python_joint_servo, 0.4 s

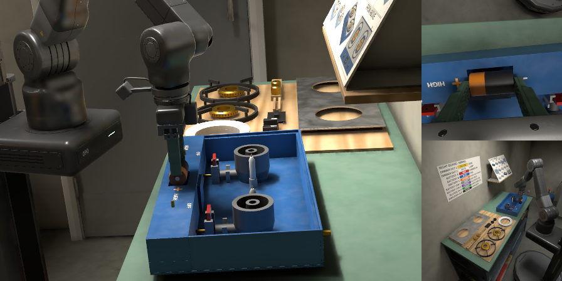R joints 24 45 84 0 51 -42, 503 -273 931, -1 0 -100, -31 95 0, 58. Torso joints 499. Base. Camera 1037 -1394 1416, -36 87 -34, 93 35 -8
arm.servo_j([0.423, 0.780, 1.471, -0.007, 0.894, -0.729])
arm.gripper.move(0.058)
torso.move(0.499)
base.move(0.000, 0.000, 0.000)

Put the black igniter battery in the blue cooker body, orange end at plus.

arm.servo_j([0.424, 0.795, 1.474, -0.007, 0.875, -0.730])
arm.gripper.move(0.048)
